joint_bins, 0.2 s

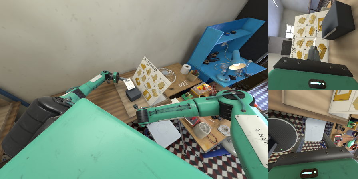R joints 79 -4 -122 109 51 -81 48, 382 82 124, 37 -7 -93, 91 -19 38, 70. L joints 22 45 -22 54 -44 77 -15, 619 436 150, 39 -91 -17, -7 15 -99, 0. Torso joints 804. Base. Head 31 51. Camera 120 42 788, 53 32 -78, 51 -86 0

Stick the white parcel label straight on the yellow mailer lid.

128 128 128 128 128 128 128 163 128 128 128 128 128 128 128 0 128 128 128 128 128 128
